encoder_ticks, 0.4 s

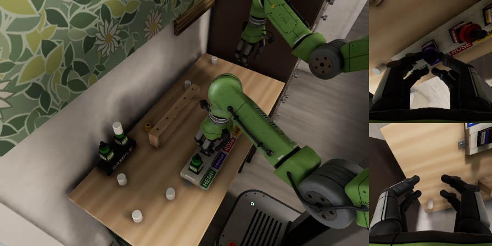R joints 23 -13 47 77 124 143 27, 433 -348 139, 0 0 -100, 27 96 0, 43, tips 18 -29 146, 18 30 146, -18 29 146, -18 -29 147. L joints -23 -41 63 76 141 117 -137, 362 79 89, 4 -2 -100, -51 -86 0, 23, tips 19 19 146, 18 -20 146, -18 -10 144, -18 10 144. Torso joints 838. Base. Camera 208 511 763, 32 -53 -78, -84 -54 2
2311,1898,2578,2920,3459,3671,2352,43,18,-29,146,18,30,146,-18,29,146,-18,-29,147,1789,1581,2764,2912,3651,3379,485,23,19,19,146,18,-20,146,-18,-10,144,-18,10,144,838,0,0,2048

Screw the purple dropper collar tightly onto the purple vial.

2310,1899,2578,2920,3459,3671,2352,42,18,-30,146,18,30,146,-18,28,146,-18,-29,146,1793,1580,2767,2908,3654,3378,448,25,19,21,147,18,-21,147,-18,-12,144,-18,12,144,838,0,0,2048
